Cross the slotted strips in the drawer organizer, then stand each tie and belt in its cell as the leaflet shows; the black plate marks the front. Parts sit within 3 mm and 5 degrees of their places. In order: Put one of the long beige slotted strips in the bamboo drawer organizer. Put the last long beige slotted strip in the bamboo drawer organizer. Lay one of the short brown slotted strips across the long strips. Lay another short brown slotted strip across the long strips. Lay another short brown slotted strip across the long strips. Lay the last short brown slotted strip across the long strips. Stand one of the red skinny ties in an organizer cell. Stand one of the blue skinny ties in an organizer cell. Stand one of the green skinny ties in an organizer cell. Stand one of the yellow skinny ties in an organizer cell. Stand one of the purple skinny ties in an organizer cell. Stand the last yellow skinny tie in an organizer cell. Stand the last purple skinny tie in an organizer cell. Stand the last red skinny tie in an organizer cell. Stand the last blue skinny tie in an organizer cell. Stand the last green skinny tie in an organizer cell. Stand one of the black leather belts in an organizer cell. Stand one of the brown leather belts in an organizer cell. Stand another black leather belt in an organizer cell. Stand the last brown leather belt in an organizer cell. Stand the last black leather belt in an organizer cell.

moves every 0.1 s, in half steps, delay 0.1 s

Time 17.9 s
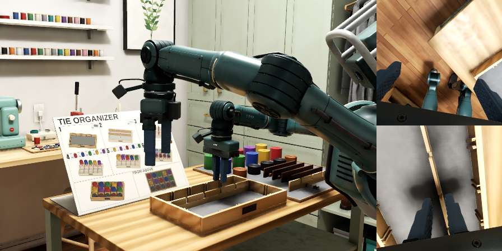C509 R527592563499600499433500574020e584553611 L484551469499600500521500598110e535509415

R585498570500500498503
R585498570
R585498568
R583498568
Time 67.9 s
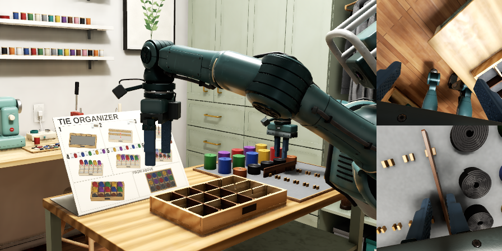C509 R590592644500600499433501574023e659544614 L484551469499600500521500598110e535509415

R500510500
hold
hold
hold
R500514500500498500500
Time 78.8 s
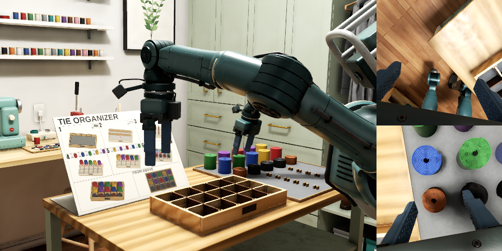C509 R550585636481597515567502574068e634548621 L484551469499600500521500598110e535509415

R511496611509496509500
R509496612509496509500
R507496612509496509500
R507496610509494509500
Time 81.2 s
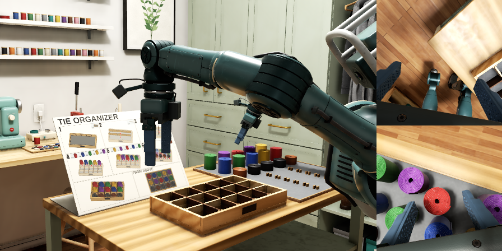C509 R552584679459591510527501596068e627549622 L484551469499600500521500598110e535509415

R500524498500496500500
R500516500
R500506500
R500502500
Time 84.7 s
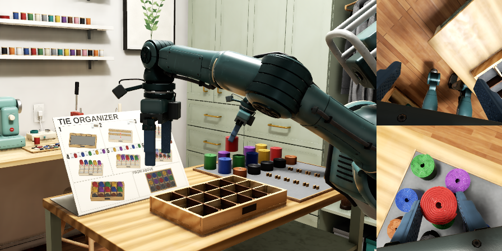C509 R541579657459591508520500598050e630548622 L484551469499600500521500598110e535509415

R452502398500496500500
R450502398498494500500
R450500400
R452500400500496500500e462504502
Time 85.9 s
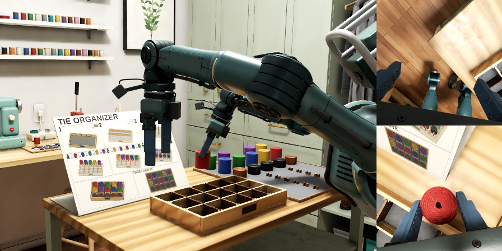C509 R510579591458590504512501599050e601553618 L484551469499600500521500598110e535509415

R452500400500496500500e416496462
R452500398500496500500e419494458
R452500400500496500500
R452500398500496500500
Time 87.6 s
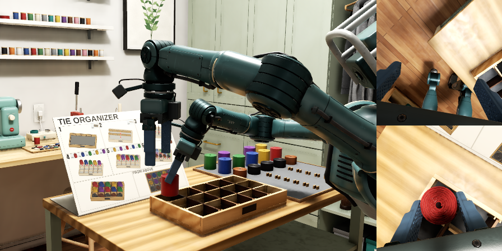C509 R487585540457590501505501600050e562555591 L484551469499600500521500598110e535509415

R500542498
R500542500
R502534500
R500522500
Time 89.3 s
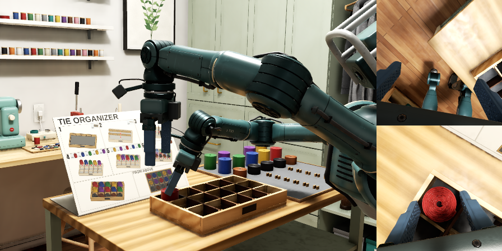C509 R487592540458591502505500600060e562558591 L484551469499600500521500598110e535509415

R548476580500506500500
R553490587500506500500
R555498591500508500500
R557500593500508500508
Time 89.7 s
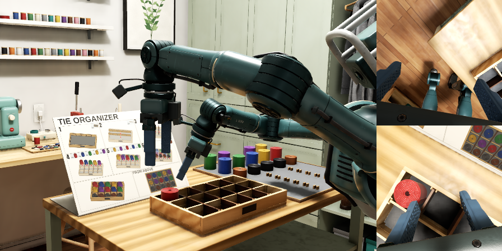C509 R496586555458591504509500600060e573556603 L484551469499600500521500598110e535509415

R557500593500506498500
R555498591500506498500
R555500591500508500500
R555498593500508500500
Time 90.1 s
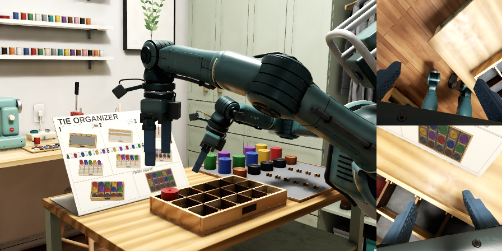C509 R508586576458591506514500599068e591556614 L484551469499600500521500598110e535509415

R557498593500508498500
R557498591500506500500
R557500591500506500500
R555500593500508500500
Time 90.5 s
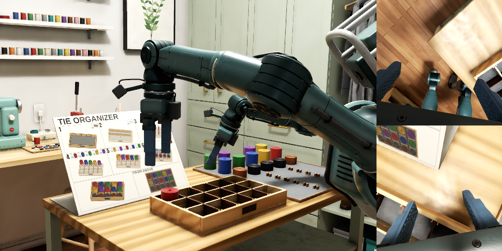C509 R520585596458591508520501598068e611554621 L484551469499600500521500598110e535509415

R555498593500508500500
R557498593500508498500
R557498591500508498500
R555498591500506500500
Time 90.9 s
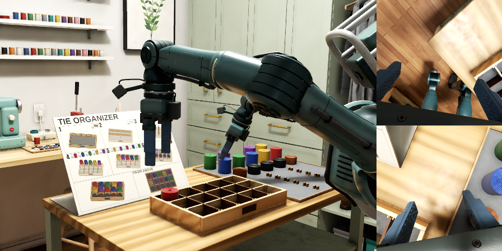C509 R532585616459591510525501597068e628550622 L484551469499600500521500598110e535509415

R555498593500506500500
R557500593502508500500
R557500591502508500500
R557498591500508500500e535494492
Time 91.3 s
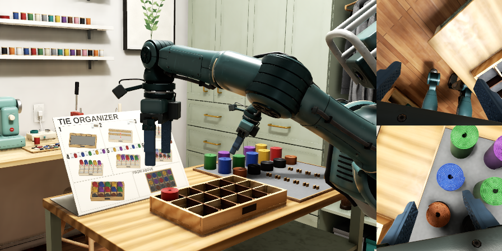C509 R544585636460591512530501595068e641545620 L484551469499600500521500598110e535509415

R557498591500508500500
R555498591500506500500
R555500591500506500500
R553500585500508500500
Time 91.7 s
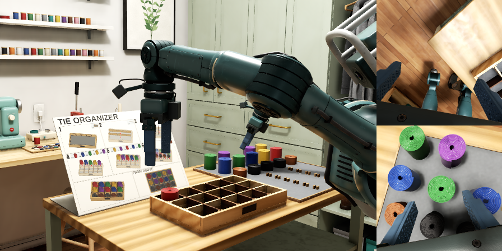C509 R557584656460591514535501594068e647544618 L484551469499600500521500598110e535509415

R538512561
R521524534
R507524513
R502516504502502500500
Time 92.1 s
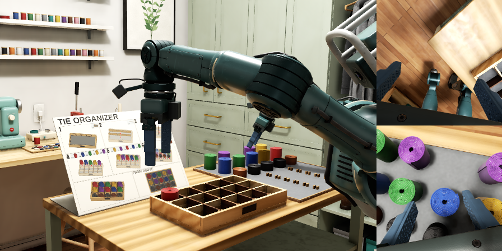C509 R565587670461591515538501592068e648544618 L484551469499600500521500598110e535509415

R500508500
hold
hold
R500512498
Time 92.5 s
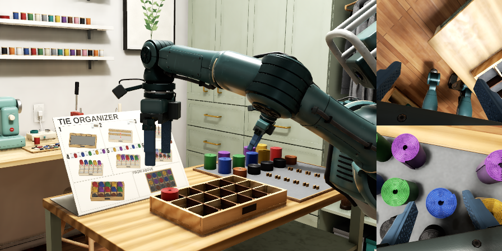C509 R565589671461590516539500592068e648543618 L484551469499600500521500598110e535509415

R500524498
R500528500
R500526500
R500524500
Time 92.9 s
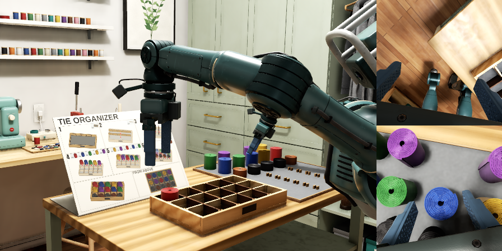C509 R565593670461591516539500592068e648543618 L484551469499600500521500598110e535509415

R500520500
R500512500
R500504500
hold
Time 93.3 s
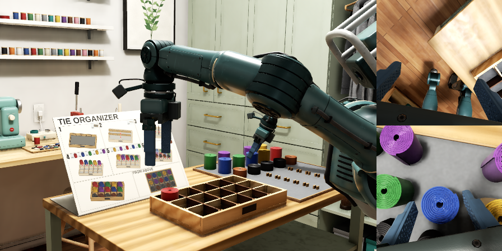C509 R565597670461590516539500592068e648543618 L484551469499600500521500598110e535509415

R500498500500500500478
hold
R500500500
hold
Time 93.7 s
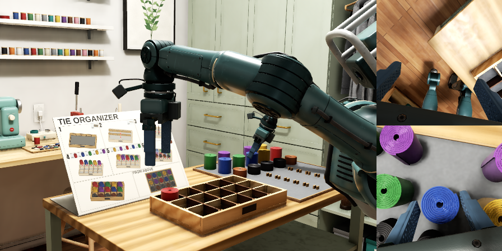C509 R565597670461591516539500592056e648543618 L484551469499600500521500598110e535509415

hold
hold
R500500500500500500495
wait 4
R500478500
R498454498
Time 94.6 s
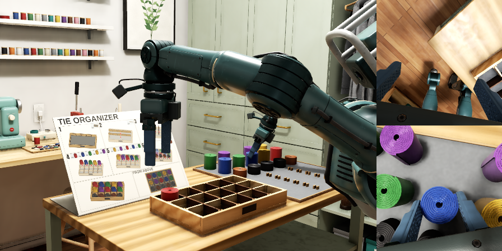C509 R565597670461591516539500592051e648543618 L484551469499600500521500598110e535509415

R493426489
R485414473500498500500
R470434445500494500500e492508505
R454466420500492500500
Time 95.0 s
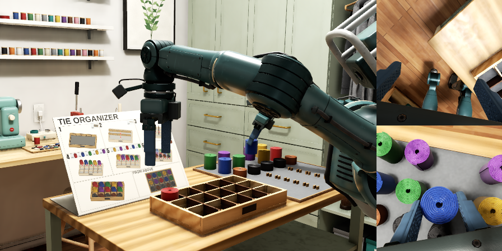C509 R563581666460590516538500592051e648543618 L484551469499600500521500598110e535509415

R447486409500492500500
R444496403498492500500
R444500401498492500500
R446500405500492500500
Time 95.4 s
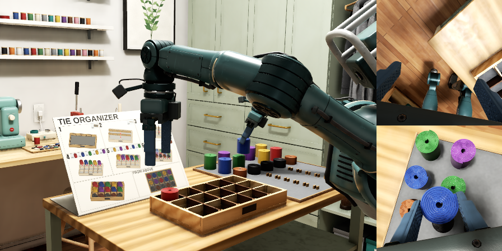C509 R551578646460591514532500595051e646544619 L484551469499600500521500598110e535509415

R446502405500492500500
R444502403500492500500
R444500403498492500500
R446500403498490500500
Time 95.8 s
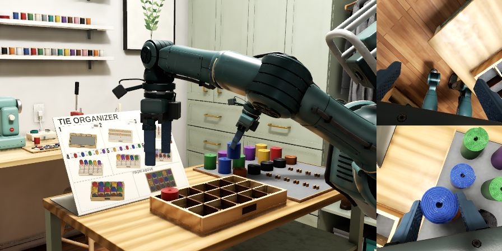C509 R540578625459591511527500596051e637547621 L484551469499600500521500598110e535509415

R446500405500490500500
R446500405500492500500
R446498403500492500500e417512498
R446498403500492500500e415510492
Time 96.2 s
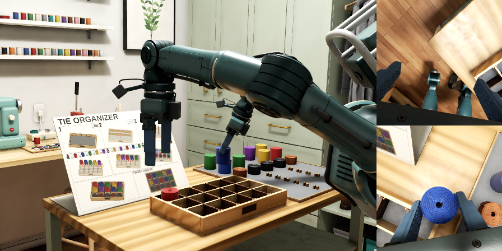C509 R529578604459591508520500598051e622551622 L484551469499600500521500598110e535509415

R444500403500492500500e410508487
R444502403498492500500
R446498405500490500500
R446498405500490502500
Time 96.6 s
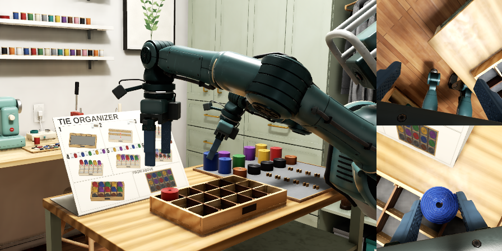C509 R517578582459591506514500599051e602553619 L484551469499600500521500598110e535509415

R446500403500492502500
R446502403500492500500
R448502407500492500500
R453506416500492500500
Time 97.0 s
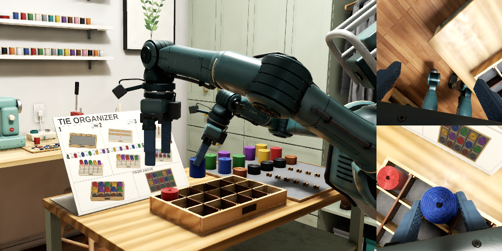C509 R506578561458591503508500600051e582554610 L484551469499600500521500598110e535509415

R468522445
R485534475
R497532494
R500518498
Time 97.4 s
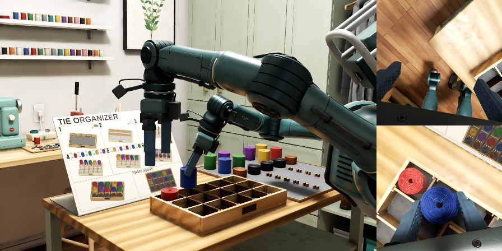C509 R500584551458591502505500600051e573555602 L484551469499600500521500598110e535509415

R500508500
hold
hold
hold
R500516502
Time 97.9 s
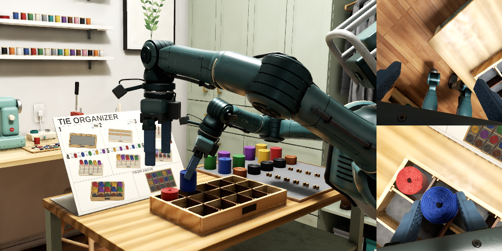C509 R500585551458591502505500600051e573557602 L484551469499600500521500598110e535509415

R498532502
R498542502498498502500
R500542500
R500534500500500500500
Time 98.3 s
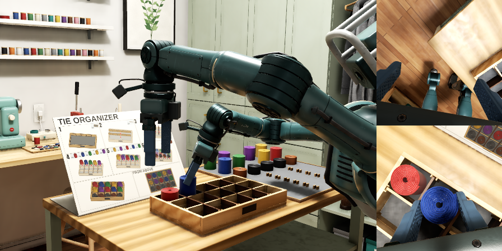C509 R500591551458591501505501600051e574560603 L484551469499600500521500598110e535509415

R500522500
hold
hold
R500502500
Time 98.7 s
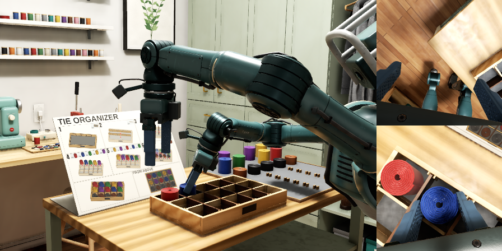C509 R500596551458591501505501600051e575562603 L484551469499600500521500598110e535509415

hold
R500502500500500500510
R500502500500500500509
hold
hold
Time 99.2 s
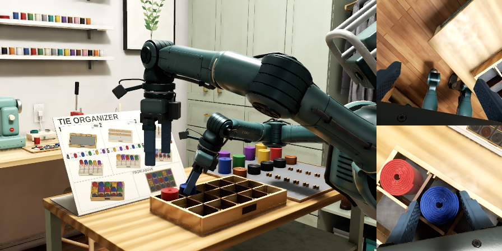C509 R500596551458591501505501600060e575562603 L484551469499600500521500598110e535509415

R500496500
R500478500
R501458506
R508452535500504500500
R515458571500510500500
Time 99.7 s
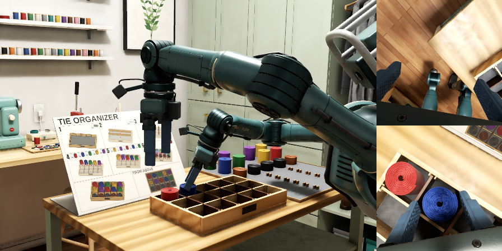C509 R500592552458591501505501600060e575560603 L484551469499600500521500598110e535509415

R521474594500512500500e554480541
R523490606500512500500
R523498610500512500500
R523500608500512498508
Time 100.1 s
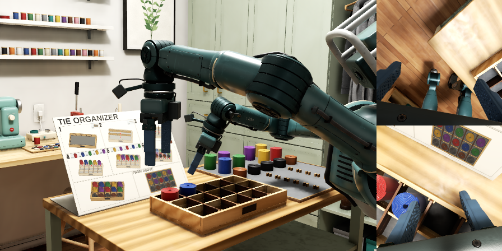C509 R504586570458590505513501599060e585556611 L484551469499600500521500598110e535509415

R523496608500512500500
R523498608500514500500
R523498610500514500500
R523498608500512500500
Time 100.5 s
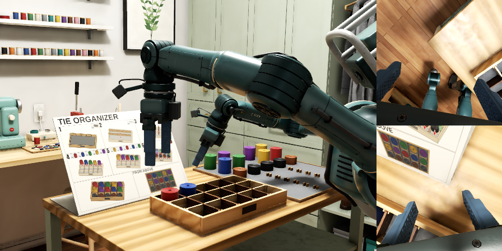C509 R508585594458591508522501598068e599555617 L484551469499600500521500598110e535509415

R523498608502512500500
R523498608502514500500
R523498608500514500500
R525498608500514500500
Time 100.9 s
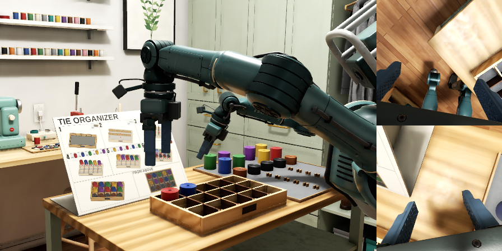C509 R513585618460591513531501595068e608554620 L484551469499600500521500598110e535509415

R525498608500512500500
R523496608502512500500
R523496608502514500500
R522500600500512500500
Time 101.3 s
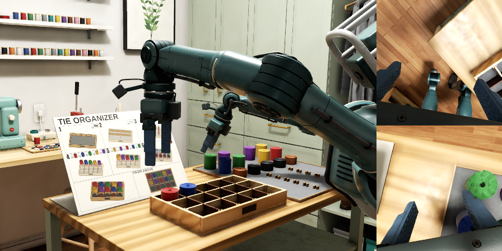C509 R518585642461591516540501592068e611553621 L484551469499600500521500598110e535509415

R515512573500508500500
R508522543502506500500
R504524518
R502518504
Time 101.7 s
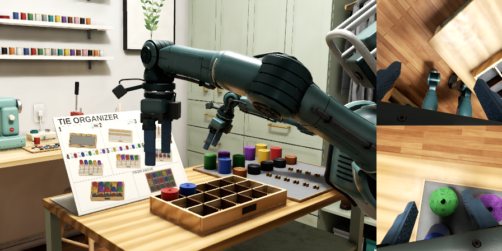C509 R521587658462591519546501589068e610553621 L484551469499600500521500598110e535509415

R500508500
hold
hold
hold
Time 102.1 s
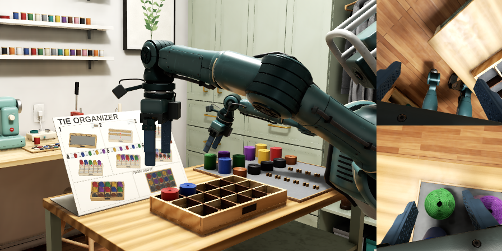C509 R521589659462591520547500588068e611554621 L484551469499600500521500598110e535509415

R500512496
R499524494e508498501
R502528496
R500526498
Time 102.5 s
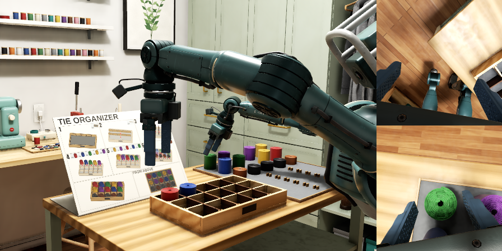C509 R521592658463591520547500588068e611554621 L484551469499600500521500598110e535509415

R500526498
R500520498
R500512500
hold
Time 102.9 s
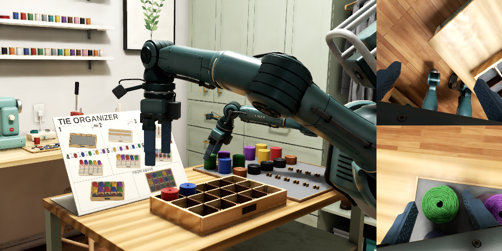C509 R521597658462591520547500588068e612555621 L484551469499600500521500598110e535509415

hold
R500498500500500500479
hold
hold
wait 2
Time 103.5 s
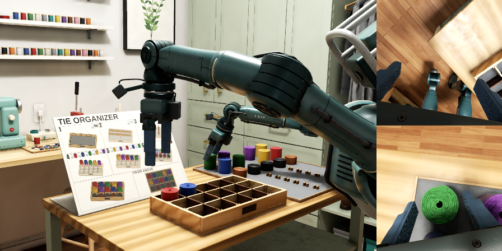C509 R521597658462591520547500588068e612555621 L484551469499600500521500598110e535509415

hold
hold
hold
hold
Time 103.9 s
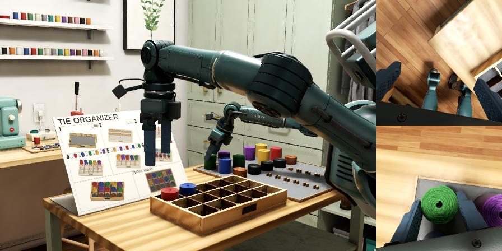C509 R521597658462591520547500588050e612555621 L484551469499600500521500598110e535509415

R500500500500500500495
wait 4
R500480500
R500456498
R497428488500498500500
R495414474500496500500
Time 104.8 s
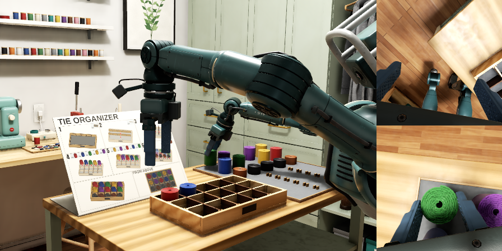C509 R521591658463591520547500588050e612554621 L484551469499600500521500598110e535509415

R494432444500492500500
R491462414500488500500
R490484399500488500500
R489496393498486500500
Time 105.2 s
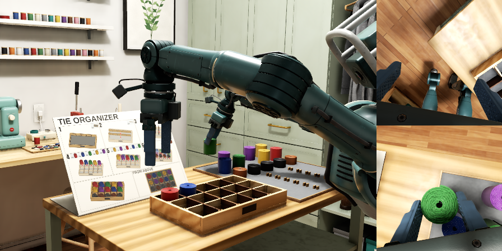C509 R520578643461590517540500591050e612551621 L484551469499600500521500598110e535509415

R489500393498486500500
R489502393498486500500
R487502393498486500500
R487500393500484498500
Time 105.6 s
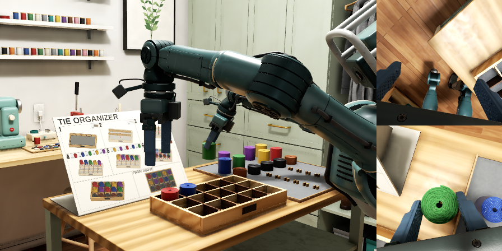C509 R518578620459590513531500595050e612552621 L484551469499600500521500598110e535509415

R489500393500484498500e469496495
R489500391498486500500
R489500393498486500500
R487500393500486500500
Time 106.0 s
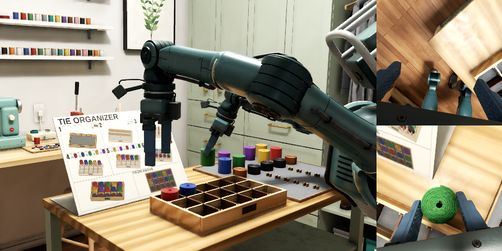C509 R516578596459591508520501598050e606552620 L484551469499600500521500598110e535509415

R487500393500486500500
R489500395500486500500
R490504400500486500500
R491510410500488500500
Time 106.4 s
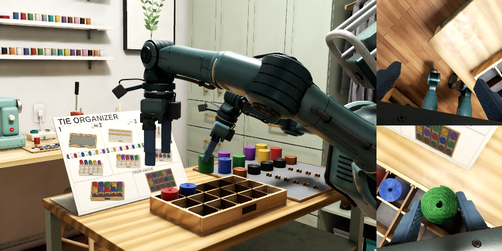C509 R514578573458591504510500600050e594553616 L484551469499600500521500598110e535509415

R494522442498492500500
R497532474498496500500
R499530494
R500520498
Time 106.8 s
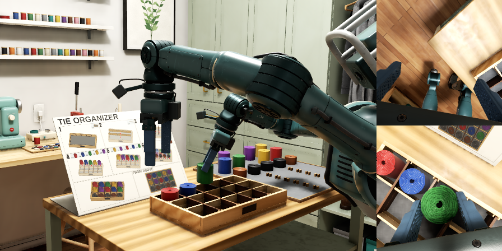C509 R513584563458591501505501600050e587555613 L484551469499600500521500598110e535509415

hold
R500502502
hold
hold
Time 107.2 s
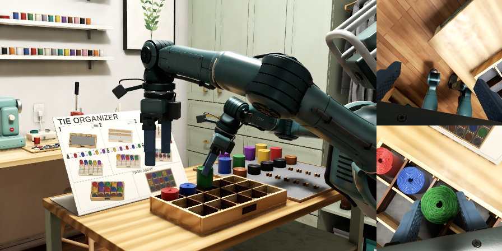C509 R513585563458591501505501600050e588557613 L484551469499600500521500598110e535509415

R500514500
R498532502
R498542502502500500500
R500542500
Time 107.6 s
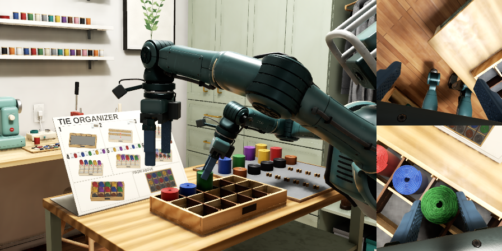C509 R513590563458591501505501600050e588558613 L484551469499600500521500598110e535509415

R502534500
R500522500
R500510500
hold
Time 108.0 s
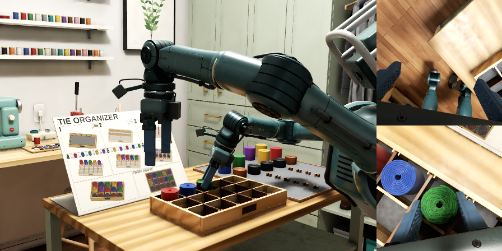C509 R513596563458591502505500600050e590561613 L484551469499600500521500598110e535509415

hold
R500502500500500500510
hold
hold
hold
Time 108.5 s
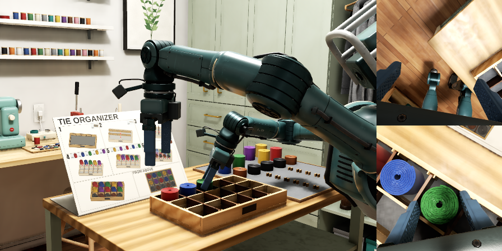C509 R513596563458591502505500600060e590561613 L484551469499600500521500598110e535509415

R500488500
R500468500
R508454515500502500500
R520454544500508502500
